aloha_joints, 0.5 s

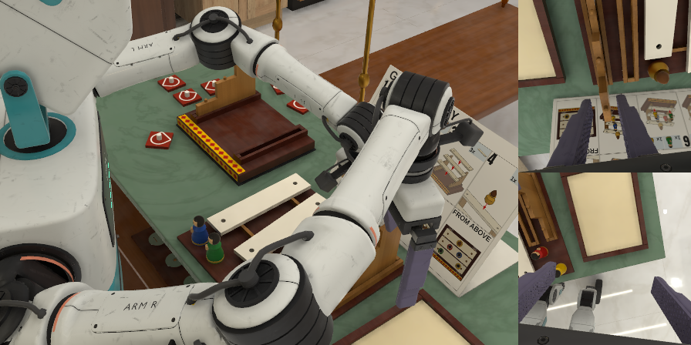R joints 121 30 -103 78 -65 98 -133, 507 -176 331, 0 0 -100, 0 -100 0, 128. L joints 102 5 -108 65 -92 78 85, 612 43 175, 31 13 -94, -40 92 0, 33. Torso joints 388. Base. Camera 205 -691 981, 17 74 -65, 97 -23 0
[1.785, 0.081, -1.880, 1.141, -1.601, 1.358, 1.481, 0.26, 2.105, 0.526, -1.805, 1.368, -1.132, 1.708, -2.324, 1.00, 0.388, 0.000, 0.000, 0.000]

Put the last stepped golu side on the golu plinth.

[1.684, 0.068, -1.930, 1.126, -1.671, 1.267, 1.518, 0.26, 2.105, 0.527, -1.805, 1.369, -1.131, 1.708, -2.324, 1.00, 0.388, 0.000, 0.000, 0.000]
